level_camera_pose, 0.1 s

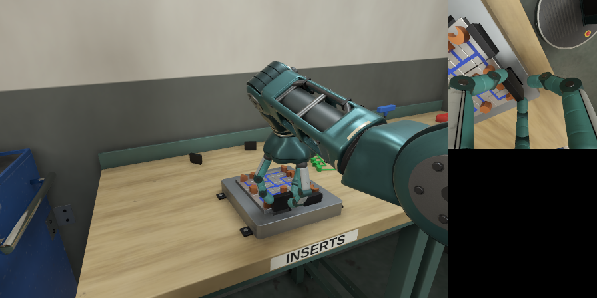R 119 285 450, 0 100 0, -64 0 -77, 40, tips 0 -34 152, 15 9 147, -30 17 152. Base. Camera 366, -2 36 93, 100 5 0
R530571362500600500436500423040t500500500i500500500m500500500 B500500500

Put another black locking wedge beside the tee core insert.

R530573363500600500436500423025t500512496m516491494
